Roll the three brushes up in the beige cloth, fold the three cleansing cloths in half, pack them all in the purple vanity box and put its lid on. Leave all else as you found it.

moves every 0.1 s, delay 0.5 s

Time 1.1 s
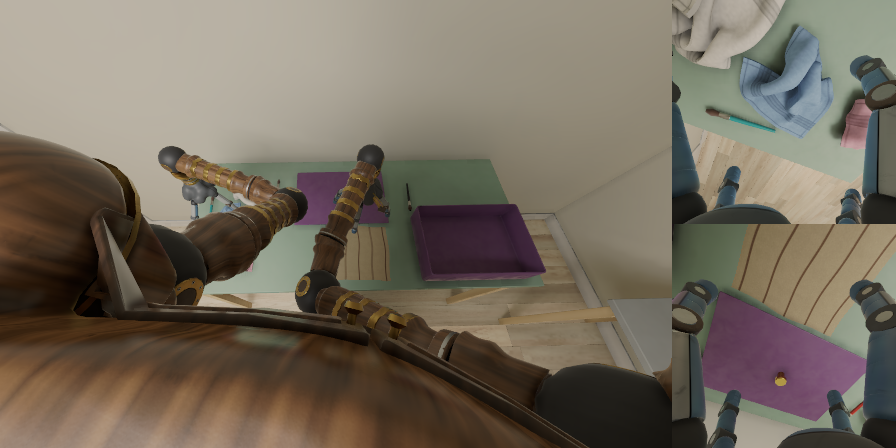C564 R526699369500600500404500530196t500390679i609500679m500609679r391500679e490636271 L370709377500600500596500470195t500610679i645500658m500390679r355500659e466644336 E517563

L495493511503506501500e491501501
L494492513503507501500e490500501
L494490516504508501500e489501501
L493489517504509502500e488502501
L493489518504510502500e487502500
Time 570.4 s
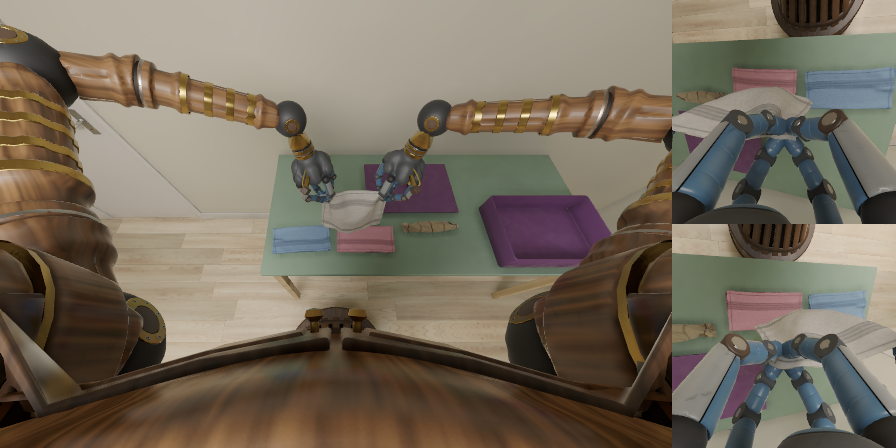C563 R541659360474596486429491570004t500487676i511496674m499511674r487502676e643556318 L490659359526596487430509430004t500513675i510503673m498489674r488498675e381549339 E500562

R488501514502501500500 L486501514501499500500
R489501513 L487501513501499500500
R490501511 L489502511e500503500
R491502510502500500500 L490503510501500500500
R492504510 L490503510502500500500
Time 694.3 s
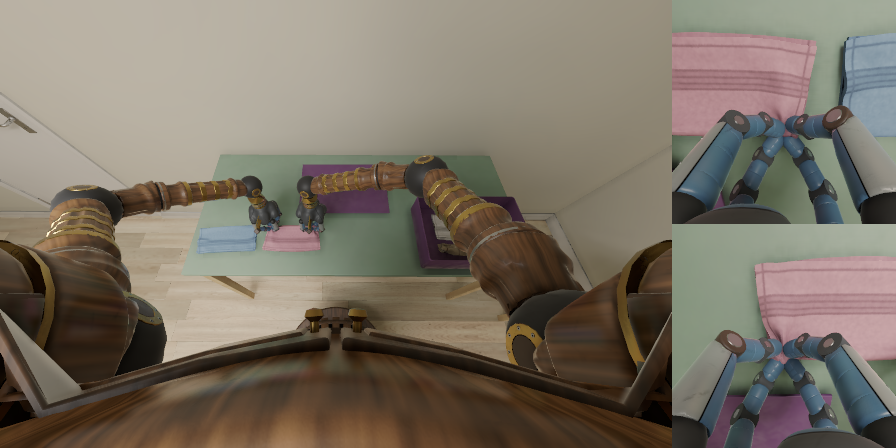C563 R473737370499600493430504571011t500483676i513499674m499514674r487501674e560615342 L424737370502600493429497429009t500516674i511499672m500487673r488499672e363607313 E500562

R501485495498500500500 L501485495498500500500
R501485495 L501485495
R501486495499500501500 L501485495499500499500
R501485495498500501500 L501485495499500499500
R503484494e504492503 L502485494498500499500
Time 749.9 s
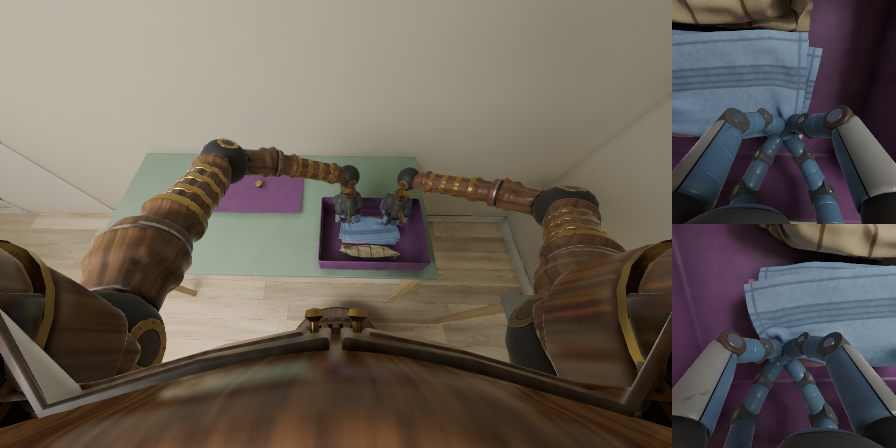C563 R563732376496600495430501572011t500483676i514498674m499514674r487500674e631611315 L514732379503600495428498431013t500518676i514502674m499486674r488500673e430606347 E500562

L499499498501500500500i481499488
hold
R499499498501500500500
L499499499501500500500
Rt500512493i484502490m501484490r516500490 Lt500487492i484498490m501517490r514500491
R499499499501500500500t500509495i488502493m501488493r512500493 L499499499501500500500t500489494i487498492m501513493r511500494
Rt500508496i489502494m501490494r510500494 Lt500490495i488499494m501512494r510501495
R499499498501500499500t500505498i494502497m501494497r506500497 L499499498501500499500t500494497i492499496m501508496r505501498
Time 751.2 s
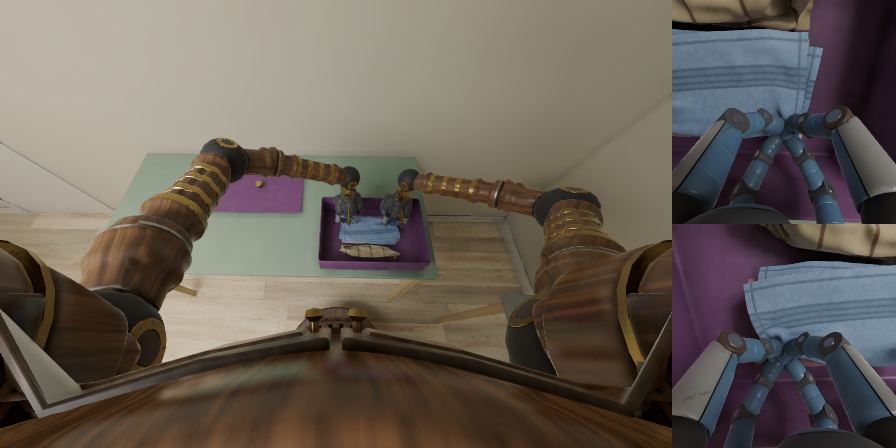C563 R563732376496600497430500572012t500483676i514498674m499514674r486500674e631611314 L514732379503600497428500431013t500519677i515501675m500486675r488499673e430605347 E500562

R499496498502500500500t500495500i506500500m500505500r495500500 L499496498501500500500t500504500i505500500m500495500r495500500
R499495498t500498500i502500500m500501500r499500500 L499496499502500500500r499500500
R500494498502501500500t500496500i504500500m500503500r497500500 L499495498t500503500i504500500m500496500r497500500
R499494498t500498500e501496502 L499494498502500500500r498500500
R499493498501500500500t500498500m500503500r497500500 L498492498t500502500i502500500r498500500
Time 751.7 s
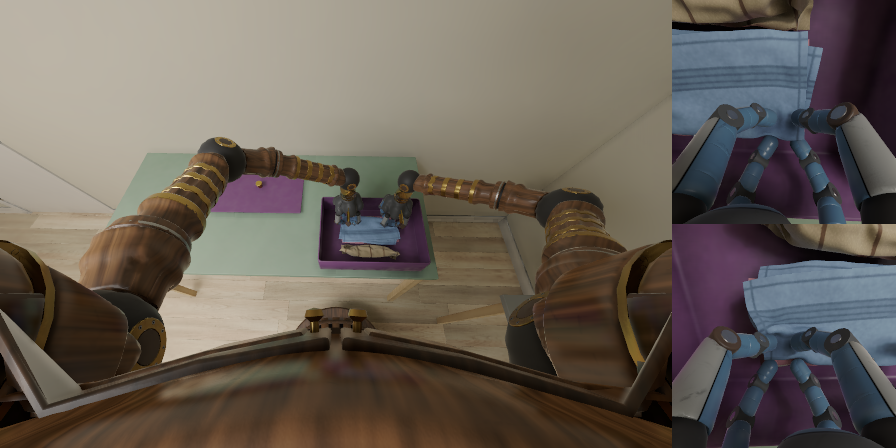C563 R563732375496600499430498572035t500473679i527500679m500527679r473500679e632611313 L514732378504600499428502431035t500528679i527500679m500473679r472500679e429605347 E500562

R499491499501500501500t500498500i502500500 L499492498501500499500t500502500i502500500m500498500r498500500
R499490498501500501500 L499490498501500498500
R498489497502500501500t500499500 L498489497501500498500e495493502
R499487498502500501500 L498487497501500499500
R499486498501500501500t500499500i501500500m500501500r499500500 L498486497501500499500t500501500i501500500m500499500r499500500
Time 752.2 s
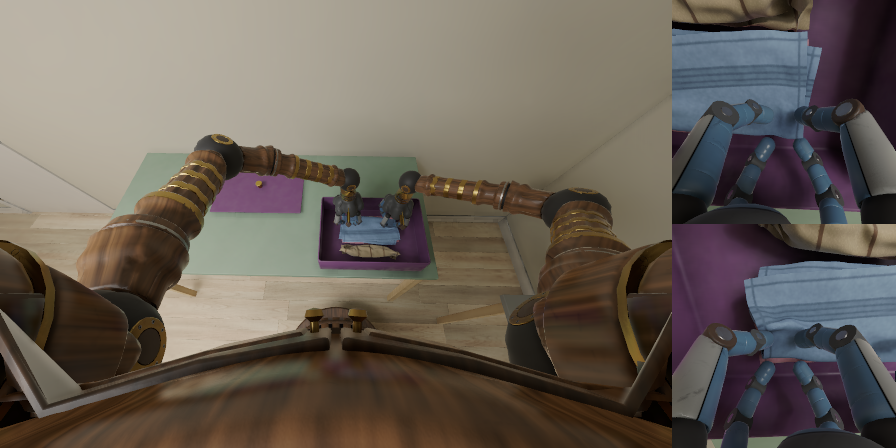C563 R563729375496600502431496572043t500469679i531500679m500531679r469500679e634609312 L513729378503600502428504431043t500531679i531500679m500469679r469500679e427603348 E500562

R499485498501500501500 L498485498501500499500
R498485498501500501500i502500500m500502500r498500500 L498485497501500499500t500501500i502500500m500499500r498500500
R497482498t500499500i501500500 L496483496t500501500m500499500
R495479497t500498500i502500500m500502500r498500500 L494480496t500502500i502500500m500498500r498500500
R493476497499500500500i501500500e501487507 L492476496e490484503
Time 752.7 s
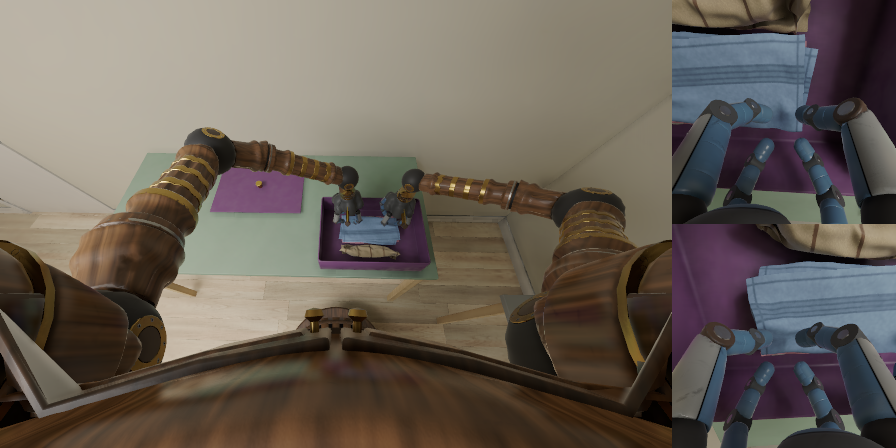C563 R563724375494600505431493572046t500467679i533500679m500532679r468500679e637607310 L513724377506600504428507431046t500533679i533500679m500467679r467500679e424599349 E500562

R490473496i502500500m500502500r498500500e500485509 L489473495499500500500m500498500e487481503
R489471496i501500500 L486471495i501500500r499500500e484482501
R488471497t500499500i502500500m500502500r498500500 L486471495499500500500t500501500i502500500r498500500e484483500
R488473497499500500500i501500500 L487473495m500499500e486483500
R490477497t500498500i502500500 L488477495499500500500t500502500m500498500r498500500
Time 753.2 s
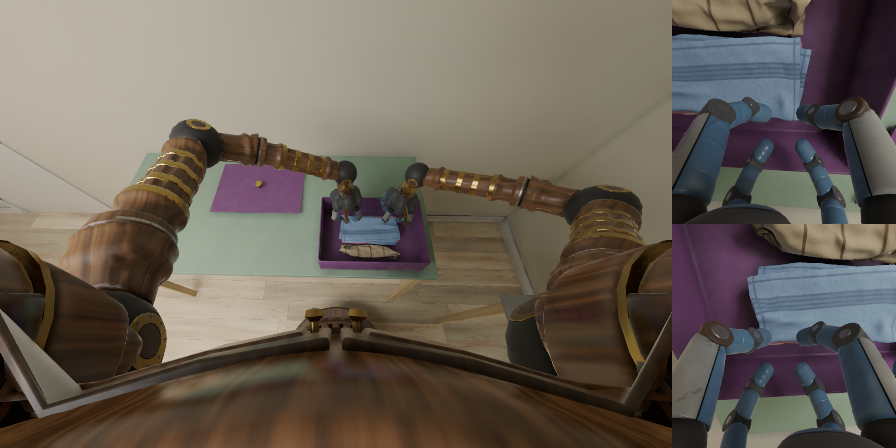C563 R561714374493600505431491572050t500465679i535500679m500535679r465500679e640603309 L511714376507600505428509431050t500535679i535500679m500465679r465500679e418594349 E500562

R493483498i501500500m500501500r499500500 L490483496i501500500
R494488498 L493488498
L496494498
hold
R499499499
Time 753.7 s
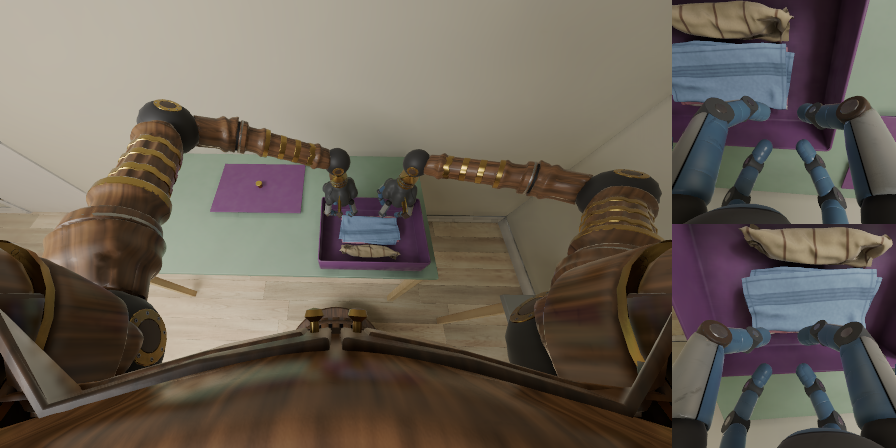C563 R556699373493600504431492572054t500464679i537500679m500537679r463500679e642595312 L505699374507600505428508431053t500536679i537500679m500464679r463500679e410583350 E500562

hold
hold
hold
R501498498 L496499501
R504496497499500499500 L492498503500500501500
R507494496 L486498507
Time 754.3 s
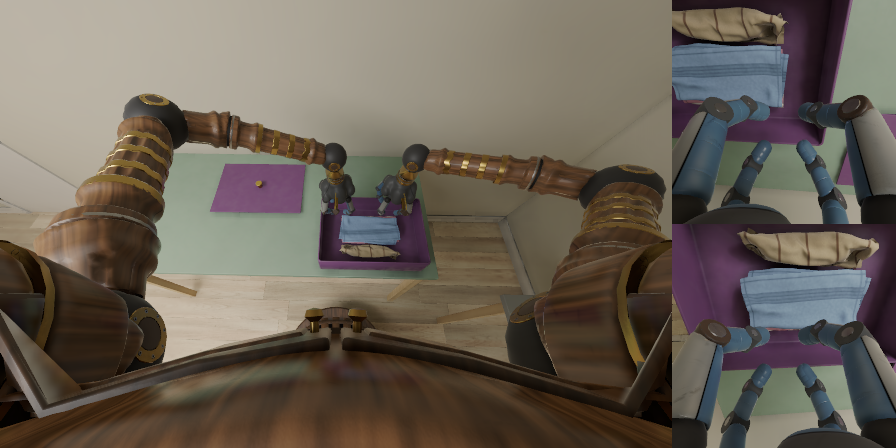C563 R554695372493600504431492572056t500462679i538500679m500538679r462500679e641593313 L503695373507600504428508431056t500538679i538500679m500462679r462500679e406580349 E500562

R510492495 L480498511500500501500e489495497
R513490494500500499500 L473497514e486494496
R516488492 L469496516500500501500e484494495
R519487491499500498500 L464496518500500501500e483496494
R521486491 L462496520500500501500e482496493
R522486491499500499500 L459496522500500502500e481496492
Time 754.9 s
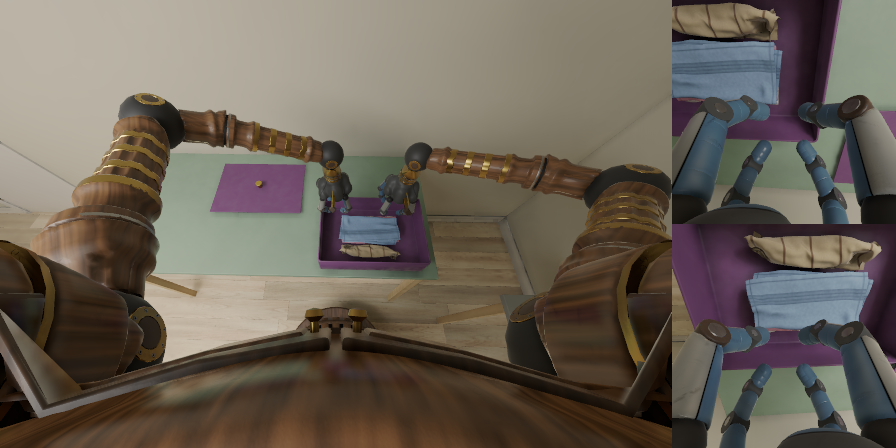C563 R557694371494600503431494572056t500462679i538500679m500538679r462500679e642591313 L498695376506600504428507431056t500538679i538500679m500462679r462500679e404579349 E500562

R523485491499500498500 L458496523e482496492
R523485490 L458496523500500501500e483496492
R523485490499500499500 L458497523500500502500e486497493
R523486490498500499500 L459498522e487499493
R522487491499500498500 L461497521e489500494
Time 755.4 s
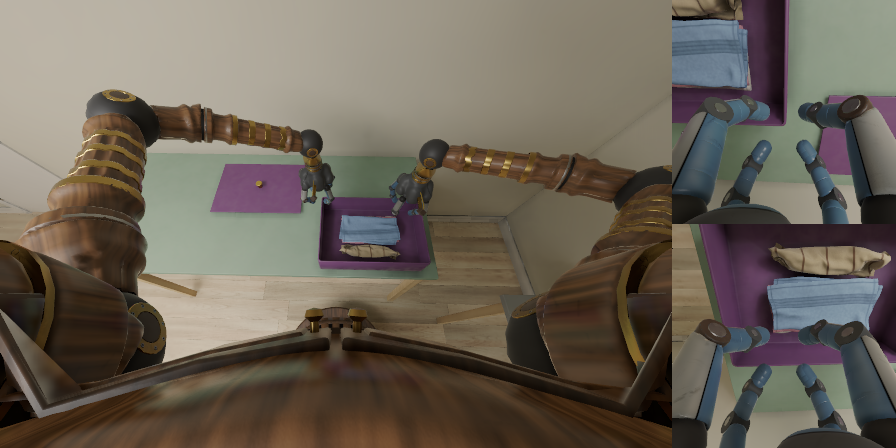C563 R568687367496600503431495572056t500462679i538500679m500538679r462500679e649586306 L481693386504600504428505431056t500538679i538500679m500462679r462500679e394576346 E500562

R519488492499500498500 L463497520501500501500e490500494
R517490492 L466498518501500502500e494501496
R517491493 L468500516e497503498
R516491493499500499500 L469501516e497505498
R516491493 L469503516500500500500e496508497
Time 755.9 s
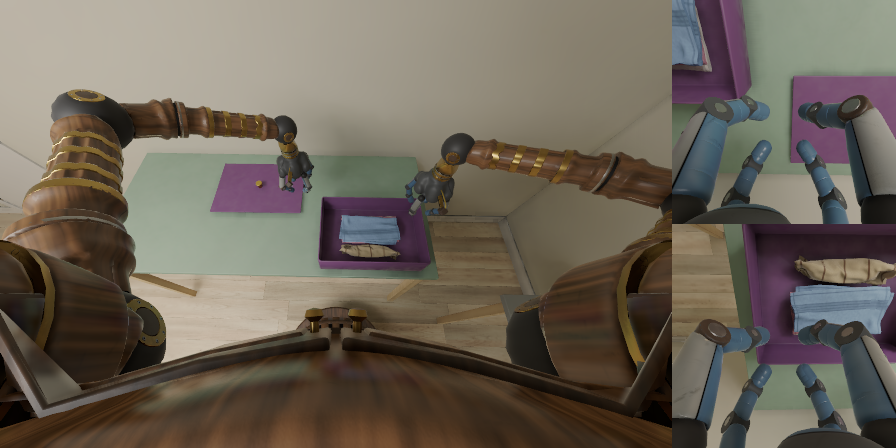C563 R581679363498600501431498572056t500462679i538500679m500538679r462500679e657578297 L458692399502600503428503431056t500538679i538500679m500462679r462500679e384573341 E500562

R516492492499500500500 L468505517499500500500e498510497
R517491492499500500500 L466506517e500511498
R517491492499500500500 L466506517e501511499
R517492492499500500500 L467508517e502513499
R516492492499500500500 L468509517500499500500i499500500m500501500r501500500e505514501
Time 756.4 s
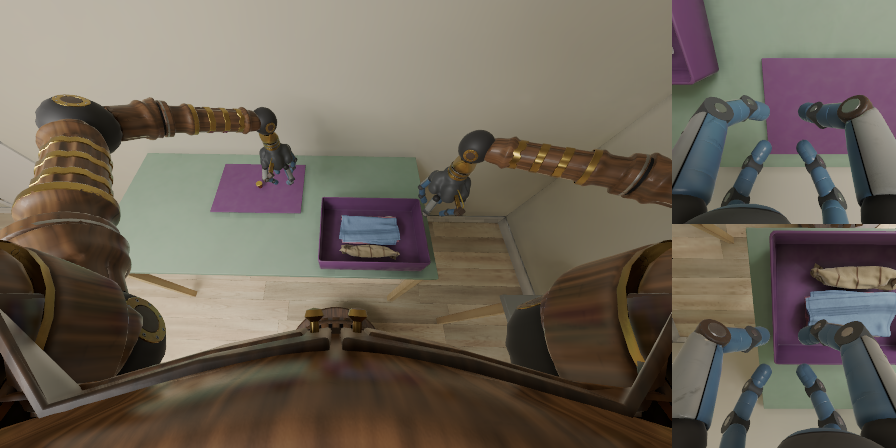C563 R590675359500600500431500572056t500462679i538500679m500538679r462500679e661572290 L440692410500600503428502431056t500538679i538500679m500462679r462500679e379573338 E500562

R516492493 L468509516t500499500e507514502
R515493493498500500500 L469508516500500501500e509515503
R514493493 L471508515e511515504
R513494493 L473509513500500500500e513515506
R512494494 L475508512
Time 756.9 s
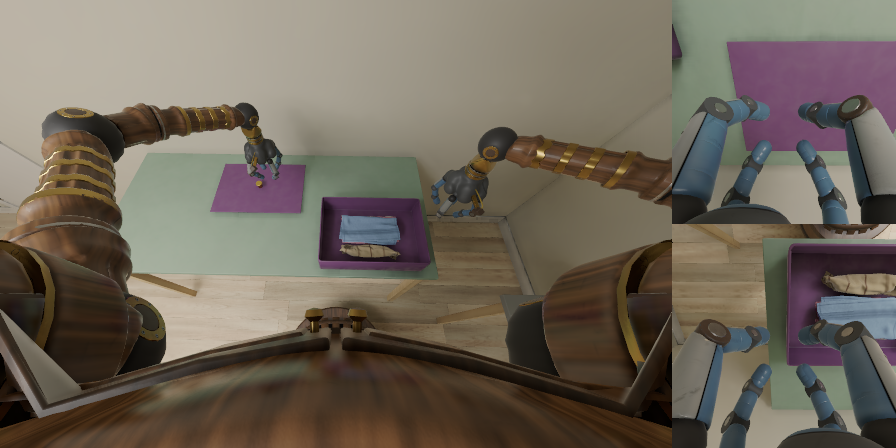C563 R600671355500600498431501572056t500462679i538500679m500538679r462500679e665568282 L423696420500600502428501431056t500538679i538500679m500462679r462500679e377578336 E500562

R511495494499500500500 L478508510
R509495495 L482506509
R506496496 L486505507500500501500
R504497497 L490503504
R503498498 L493501502
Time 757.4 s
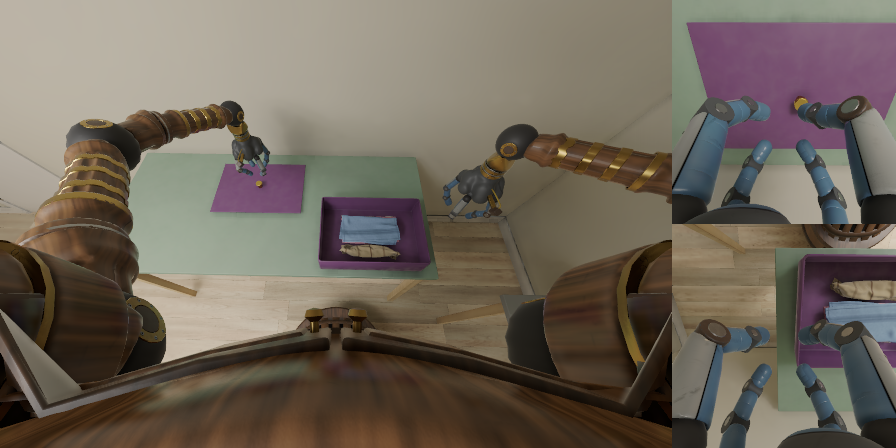C563 R608667352500600496431502572056t500462679i538500679m500538679r462500679e667564274 L407701429501600500428501431054t500537679i537500679m500463679r463500679e380585337 E500562

R501498498499500499500
hold
R499499499500500500500
hold
R499500499 L499500498
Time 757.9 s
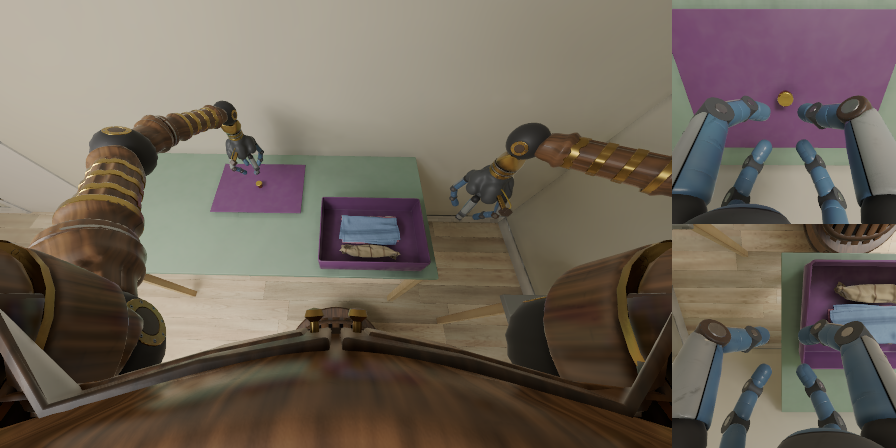C563 R613665350499600495431503572056t500462679i538500679m500538679r462500679e668562270 L399705433500600500428500431054t500537679i537500679m500463679r463500679e385590338 E500562

R499504499e499504506 L499504498e507507503
R499512499e499511505 L500512499e508515504
R499520499e499520505 L500520499e508523503
R499524499e499525504 L500525498e509528503
R500521499e499523504 L499521498e508524502
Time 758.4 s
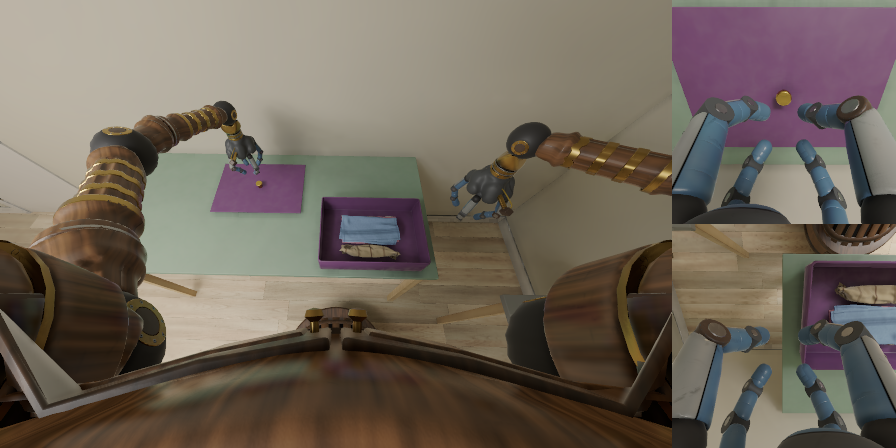C563 R613665350500600495431504572056t500462679i538500679m500538679r462500679e668562271 L398705433500600500428500431054t500537679i537500679m500463679r463500679e385590338 E500562

R500517498e499519504 L499516498e506520502
R499515498e499517504 L498513499e505519503
R499515498e499519504 L499515498e505521503
R499512499e499517504 L499513498e503518502
Le503511502
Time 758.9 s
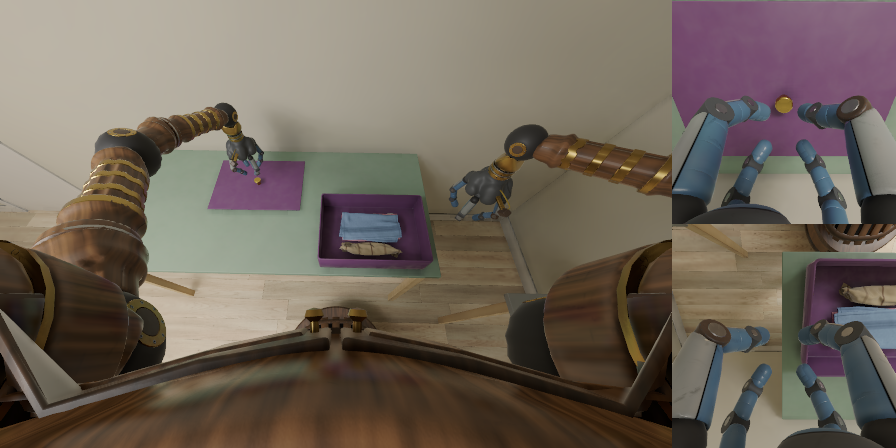C563 R613667350500600495431504572056t500462679i538500679m500538679r462500679e668562271 L399707433500600500428500431054t500537679i537500679m500463679r463500679e386591339 E500562

L500500499
hold
hold
hold
L500501499
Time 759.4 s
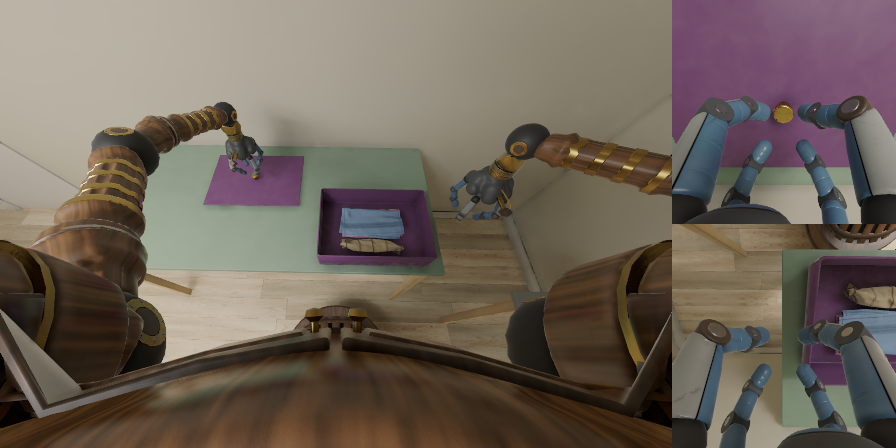C563 R613666350500600495431504572056t500462679i538500679m500538679r462500679e668561271 L398705433500600500428500431054t500537679i537500679m500463679r463500679e386590339 E500562

L500503499
L500506498
L500508498
L499509498
L499510499
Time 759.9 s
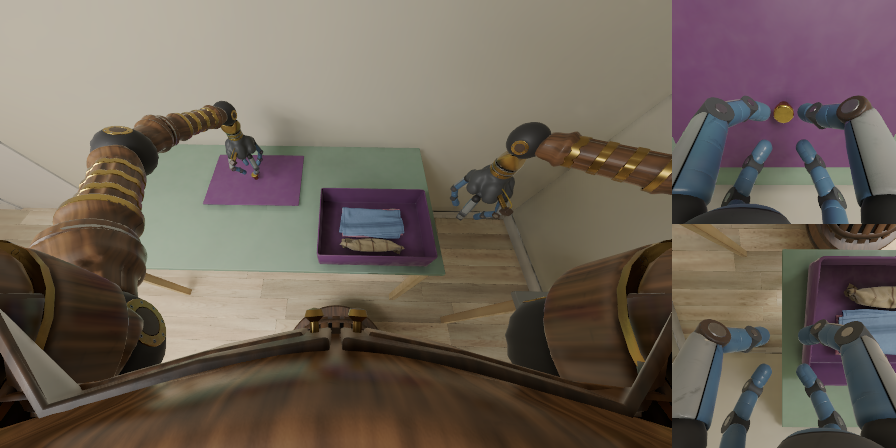C563 R613665350500600495431504572056t500462679i538500679m500538679r462500679e668561271 L398705433500600500428500431054t500537679i537500679m500463679r463500679e385590339 E500562

L500511499
L500511498
L500510499
L500509499
L500509498
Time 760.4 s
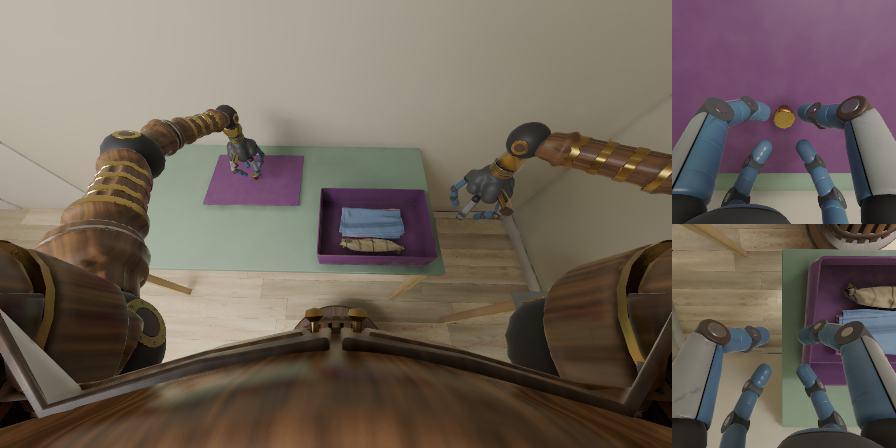C563 R613665350500600495431504572056t500462679i538500679m500538679r462500679e668561271 L398709433500600500428500431054t500537679i537500679m500463679r463500679e388593339 E500562

L499508498500500500500
L500507498
L500507498
L499507498
L500506498
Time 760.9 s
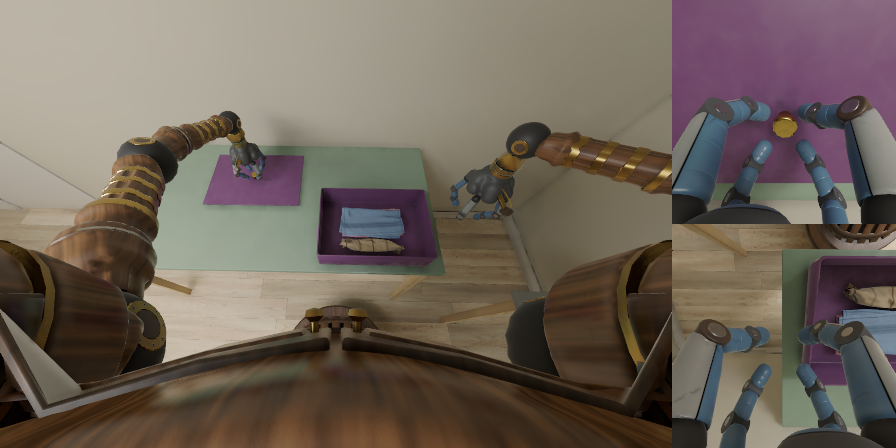C563 R613665350500600495431504572056t500462679i538500679m500538679r462500679e668561271 L399715433500600500428500431054t500537679i537500679m500463679r463500679e392598339 E500562

L500504499
L500502499
hold
hold
L499499497
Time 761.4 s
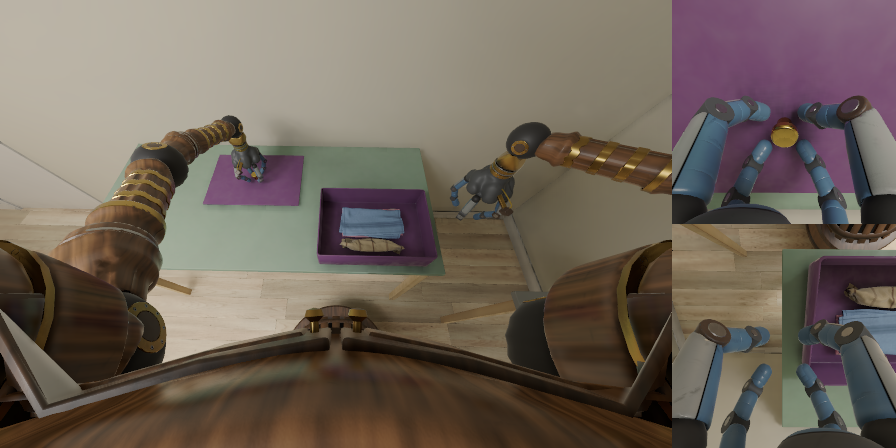C563 R613665350500600495431504572056t500462679i538500679m500538679r462500679e668561271 L399720433500600500428500431054t500537679i537500679m500463679r463500679e396602340 E500562

hold
Lt500498500i498500500m500502500r503500500
Lt500497499i494500498m500505498r506500498
L500499498t500498500i498500500m500502500r502500500
Lt500496499i494500498m500505498r506500498
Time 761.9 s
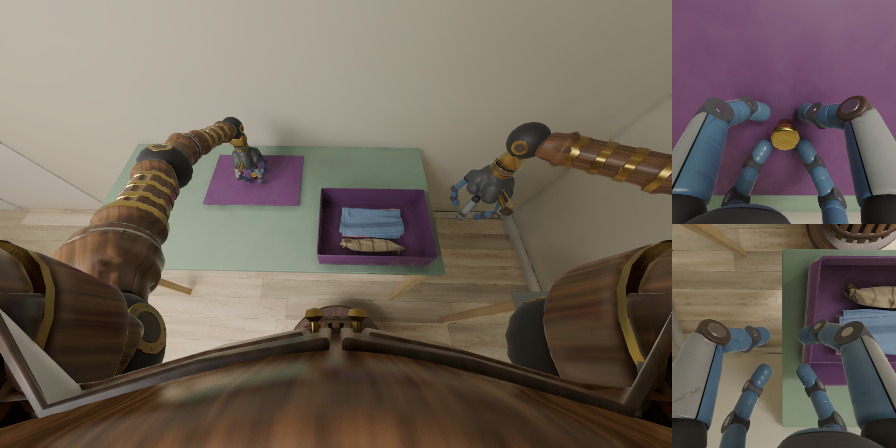C563 R613665350500600495431504572056t500462679i538500679m500538679r462500679e668561271 L399721434500600500428500431054t500537679i537500679m500463679r463500679e398603340 E500562

Lt500492497i489500496m500511496r511500496
Lt500499500i498500500m500501500r502500500
Lt500496499i493500498m500506498r506500498
Lt500501502i503500503m500498503r497500503
Lt500499500i499500500m500501500r501500500
Lt500494497i491500496m500509496r510500496
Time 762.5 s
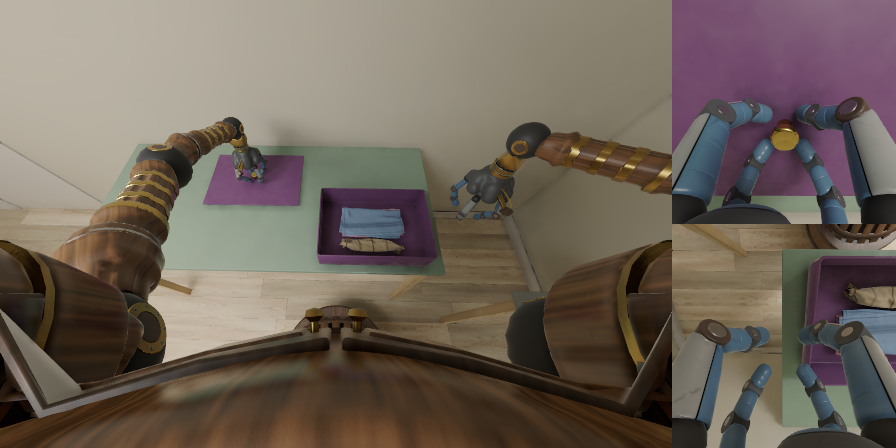C563 R613665350500600495431504572056t500462679i538500679m500538679r462500679e668561271 L399721434500600500428500431048t500534678i533500678m500466678r467500678e398603340 E500562

Lt500501500i500500501m500499500r500500501
Lt500496499i494500498m500505498r505500498
Lt500491496i487500493m500512494r513500493
Lt500482491i475500485m500525487r525500485
Lt500487493i479500487m500520489r521500487
Lt500495498i489500495m500508497r511500495
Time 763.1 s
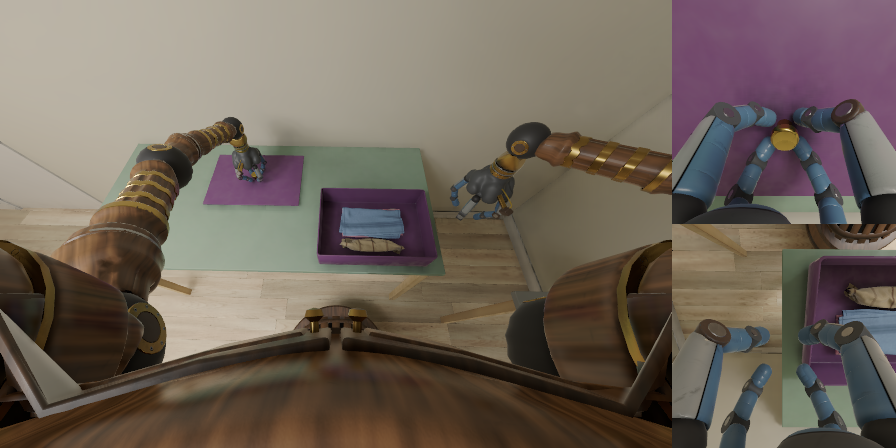C563 R613665350500600495431504572056t500462679i538500679m500538679r462500679e668561271 L399721434500600500428500431035t500528677i525500676m500474676r475500676e398603340 E500562

Lt500489495i481500489m500516491r519500489
Lt500487493i478500487m500519488r522500487
Lt500486491i477500484m500521486r524500484
Li477500484
hold
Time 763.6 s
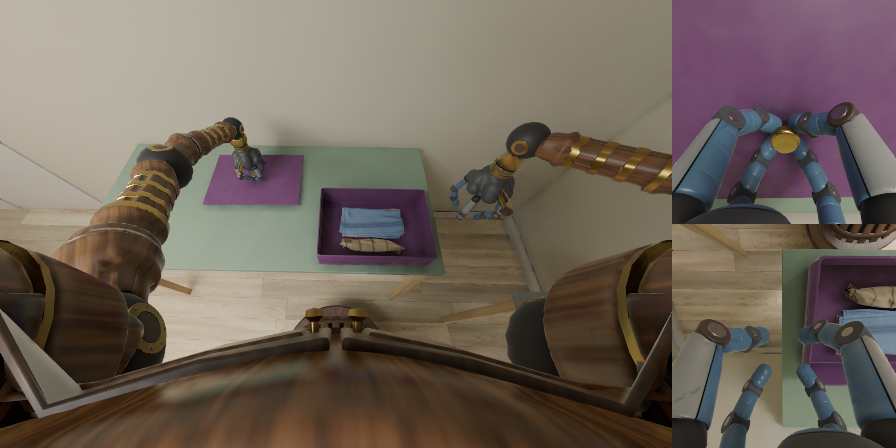C563 R613665350500600495431504572056t500462679i538500679m500538679r462500679e668561271 L399721433500600500428500431017t500520674i517500673m500483672r482500673e398603340 E500562

Lt500487492i477500485
hold
hold
hold
hold
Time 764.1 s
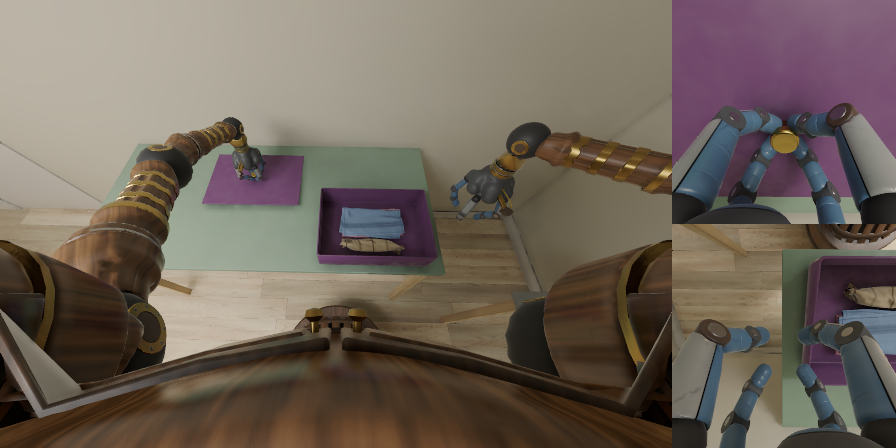C563 R613665350500600495431504572056t500462679i538500679m500538679r462500679e668561271 L399721433500600500428500431017t500519674i517500673m500483673r482500674e398603340 E500562

hold
L500498498
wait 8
Lm501522485
hold
hold
hold
hold
L500497497
L500497496
hold
hold
L500497498
hold
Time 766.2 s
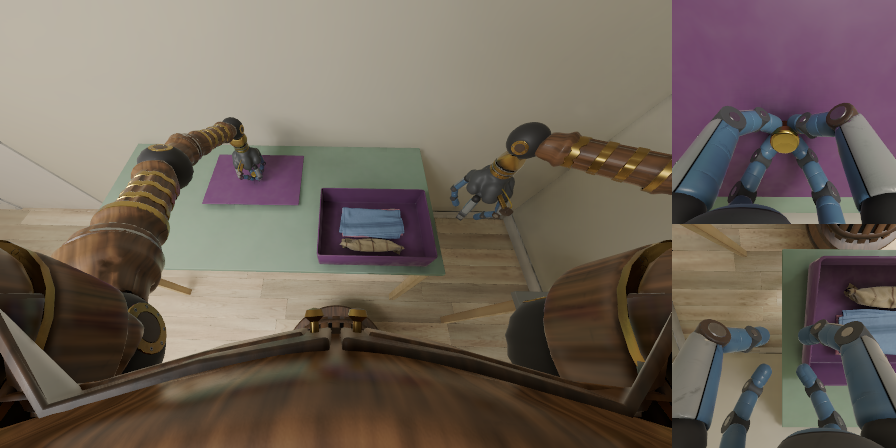C563 R613665350500600495431504572056t500462679i538500679m500538679r462500679e668561271 L399721434500600500428500431017t500519674i517500673m500483673r482500674e398603340 E500562

L500497498
L500496498
L500494498
L499493498
L499492498
L499490498
L500490498e501494503
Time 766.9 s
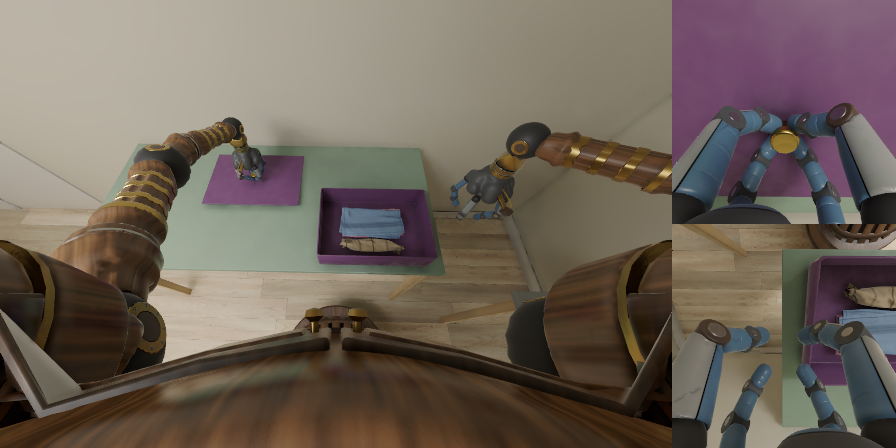C563 R613665350500600495431504572056t500462679i538500679m500538679r462500679e668561271 L399721433500600500428500431017t500519674i517500673m500483673r482500674e397603339 E500562

L499490498e502495504
L500489498e502496503
L500487498e499495502
L501485497e497493502
L501483496e495491501
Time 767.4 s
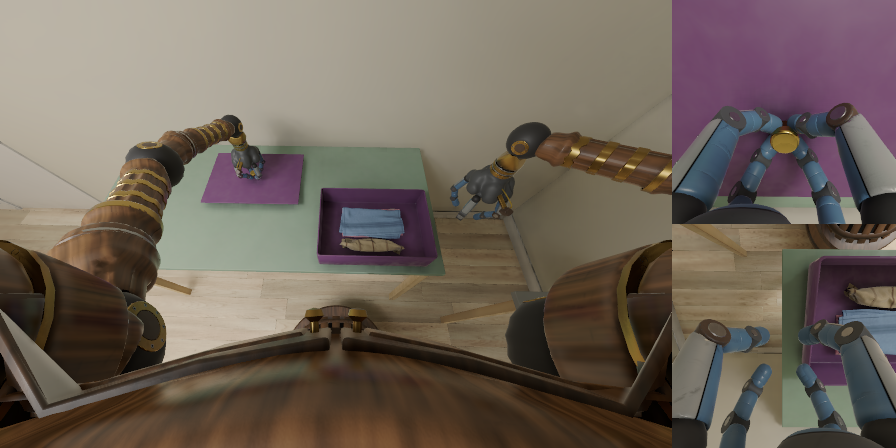C563 R613665350500600495431504572056t500462679i538500679m500538679r462500679e668561271 L399718433500600500428500431017t500519674i517500673m500483673r482500674e394601339 E500562

L501480497e494489500
L502479496e494490500
L502480496e495490500
L502480496e496490501
L502483496e498492501
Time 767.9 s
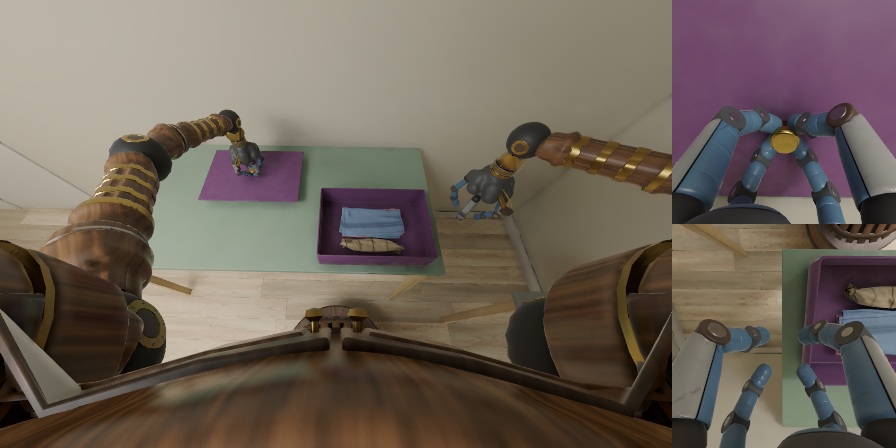C563 R613665350500600495431504572056t500462679i538500679m500538679r462500679e668561271 L399712433500600500428500431017t500519674i517500673m500483673r482500674e390596339 E500562

L501484497e498493500
L501489497i477501486m500522485e501496502
L501492498
L500494499
hold
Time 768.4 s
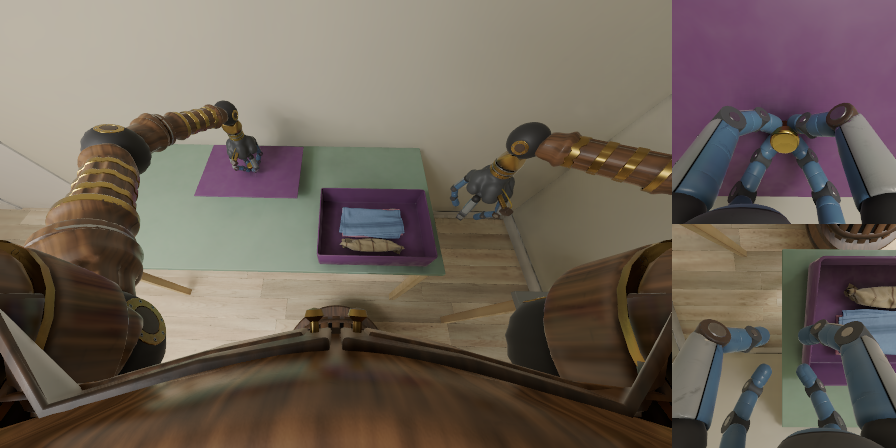C563 R613665350500600495431504572056t500462679i538500679m500538679r462500679e668561271 L401702431500600500428500431017t500519674i517500673m500483673r482500674e383588338 E500562

hold
hold
L500498498
hold
L500496498
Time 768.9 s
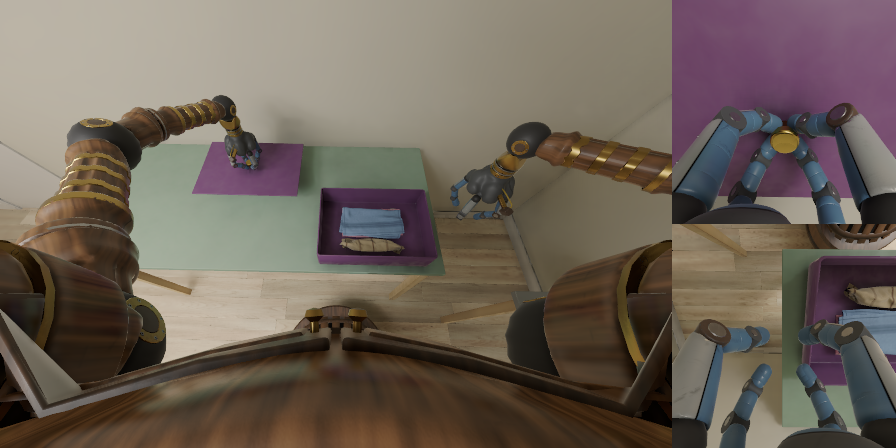C563 R613665350500600495431504572056t500462679i538500679m500538679r462500679e668561271 L401698431500600500428500431017t500519674i517500674m500483673r482500674e381584337 E500562

L501494498
L503491497500500499500
L505489495
L507486494
L508484494
L509483494
L510483494500500499500e499489501
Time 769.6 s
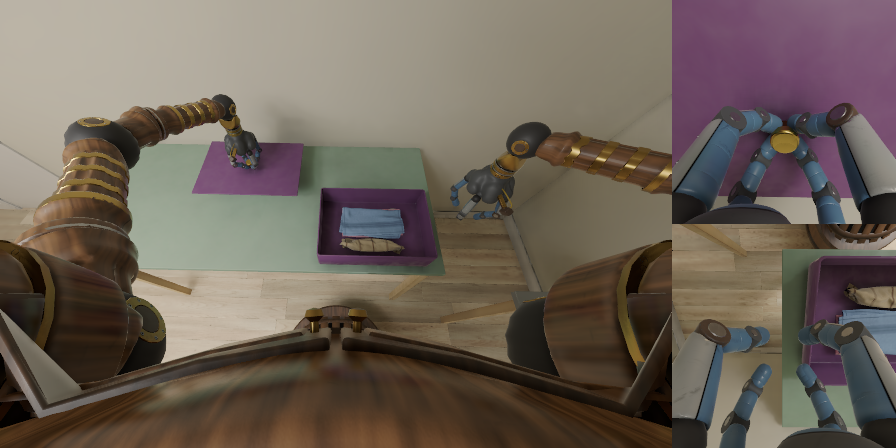C563 R613665350500600495431504572056t500462679i538500679m500538679r462500679e668561271 L402697431500600500428500431017t500519674i517500674m500483673r482500674e380584337 E500562

L511484493
L512484493
L512488492500500499500
L512490493
L514492492
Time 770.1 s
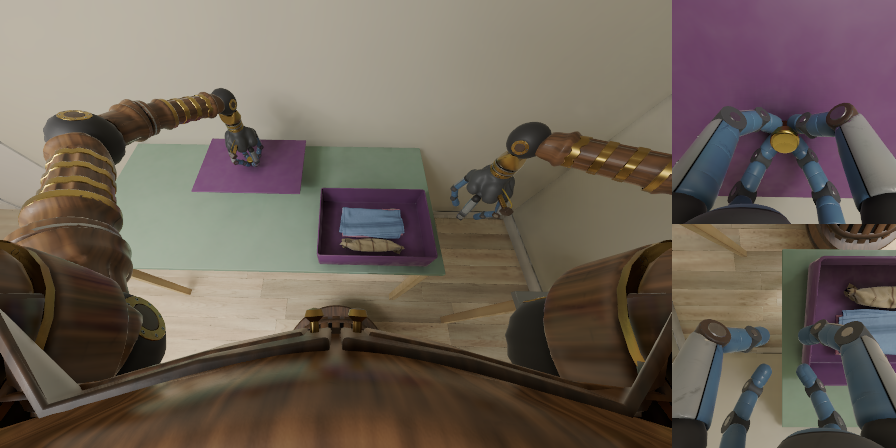C563 R613665350500600495431504572056t500462679i538500679m500538679r462500679e668561271 L406690428501600500428500431017t500519674i517500674m500483673r482500674e377579336 E500562

L516493491
L518495490e505495504
L520495490
L522495489i477501484m500523484r523501485
L524495487
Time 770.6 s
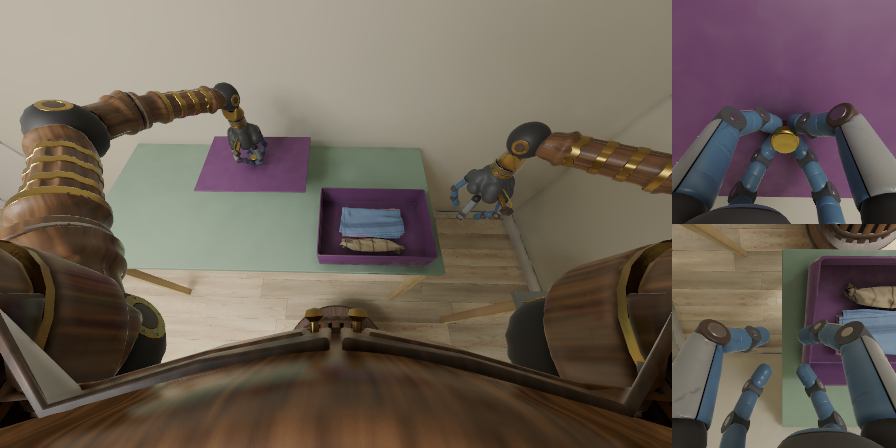C563 R613665350500600495431504572056t500462679i538500679m500538679r462500679e668561271 L413684425502600501428502431017t500519674i517500674m500483673r482500674e374573335 E500562

L526495487
L528495486e510496508
L529496486e510495507
L530496485e510498507
L531495485e511497507
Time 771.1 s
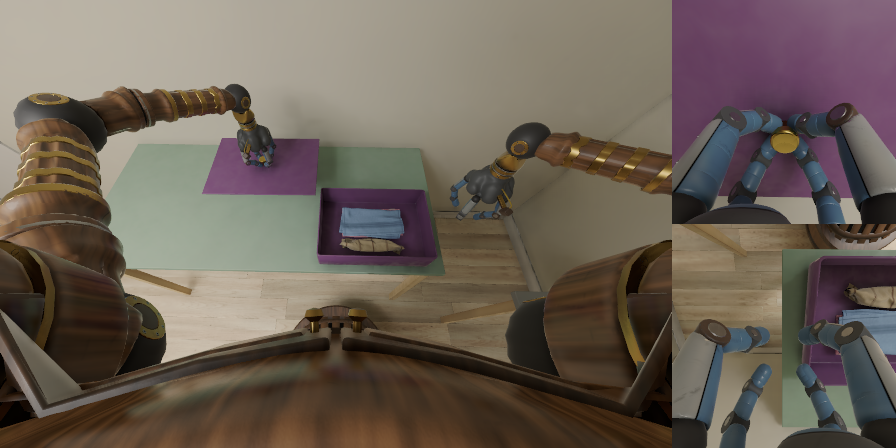C563 R613666350500600495431504572056t500462679i538500679m500538679r462500679e668561271 L424682420502600500428502430016t500519674i517500674m500483673r482500674e374571335 E500562

L531496485
L531496485
L531498484
L532497484e515499509
L531498484e516497509
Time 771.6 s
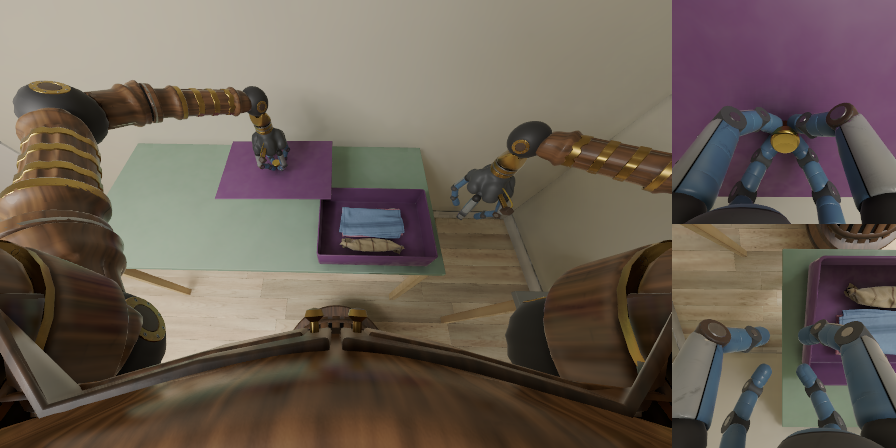C563 R613665350500600495431504572056t500462679i538500679m500538679r462500679e668561271 L440680413502600500428501431016t500519674i517501673m499483673r482501674e377567338 E500562

L530498484
L529497485
L528498485
L528498484e518500509
L530499483
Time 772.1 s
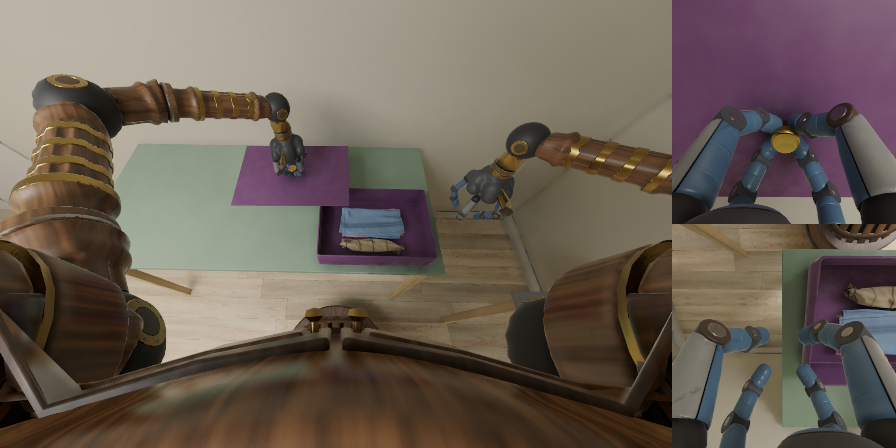C563 R613666350500600495431504572056t500462679i538500679m500538679r462500679e668561271 L458680405502600500428501431016t500519674i517501673m499483673r482501674e383566341 E500562

L531498483
L532498482
L532499481e523504509
L532499481e524502509
L532499481e523503508
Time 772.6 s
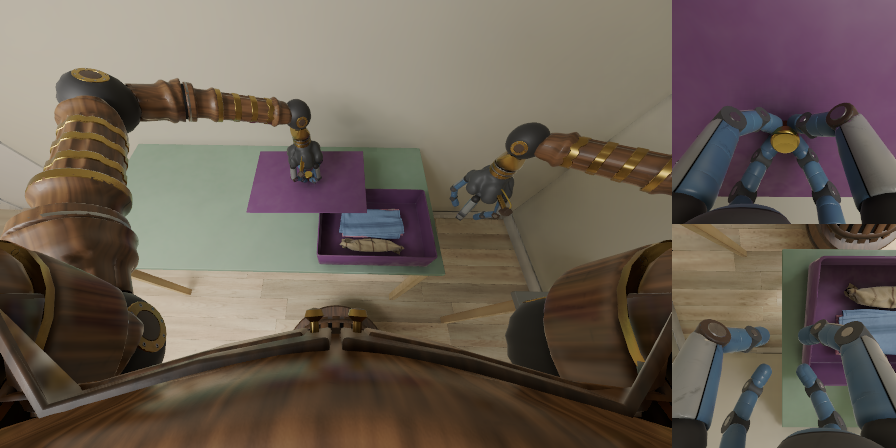C563 R613666350500600495431504572056t500462679i538500679m500538679r462500679e668561271 L474680397502600500428501431016t500519674i517501673m499483673r482501674e391566345 E500562

L531499481e525505508
L531499481e524503507
L530499481e526505507
L530499481e525506506
L528499482e524505505
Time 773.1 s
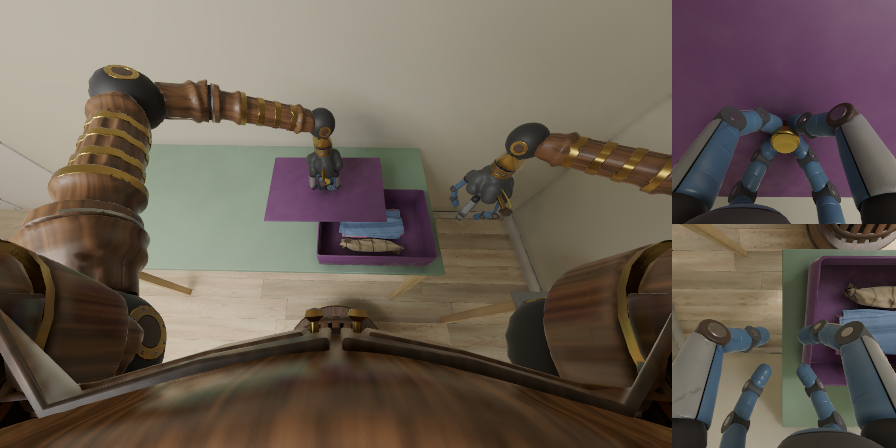C563 R613666350500600495431504572056t500462679i538500679m500538679r462500679e668561271 L492680387502600500428501431016t500519674i517501673m499483673r482501674e401567350 E500562

L526499483e525503505
L524500485i478501485m501522484
L523500485
L520499487
L518499488
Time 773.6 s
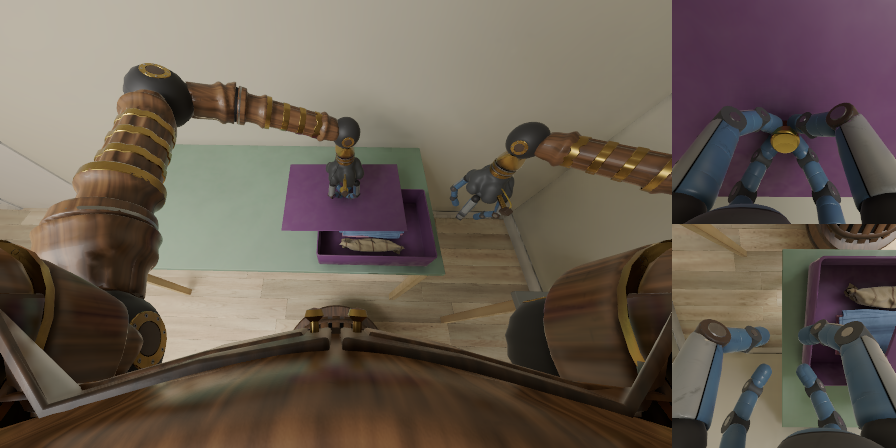C563 R612666350500600495431504572056t500462679i538500679m500538679r462500679e668561271 L509680378502600500428501431016t500519674i517501673m499483673r482501674e413568353 E500562

L516500489
L514501489e516503501
L513502490e516503501
L513502491e517504501
L513504490
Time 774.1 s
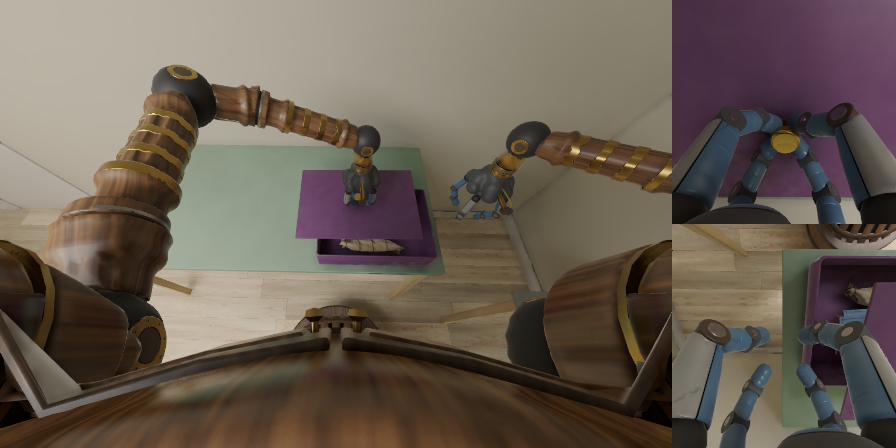C563 R612665350500600495431504572056t500462679i538500679m500538679r462500679e667561271 L522681370502600500428501431016t500519674i517501673m500483673r482501674e424570355 E500562

L512504491
L511505490
L511504491
L510504492
L508504493
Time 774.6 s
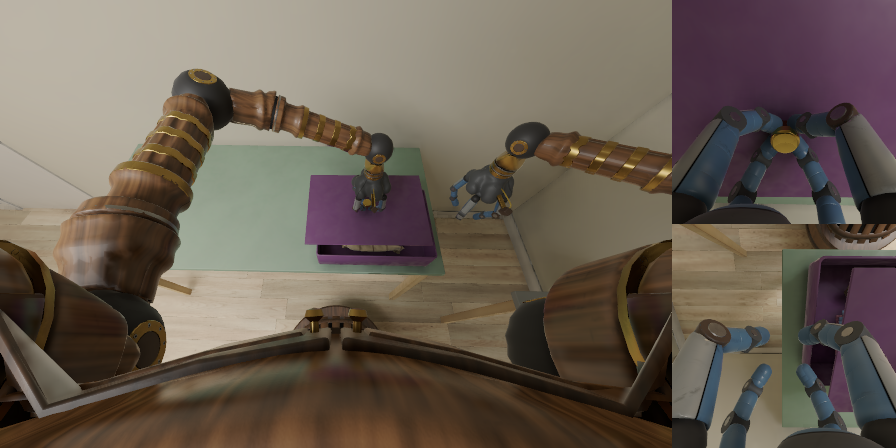C563 R612665350500600495431504572056t500462679i538500679m500538679r462500679e667561271 L530683365502600500428501431016t500519674i517501673m500483673r482501674e432572356 E500562

L506504494
L505503495
L504501496
L502500497e507499500
hold
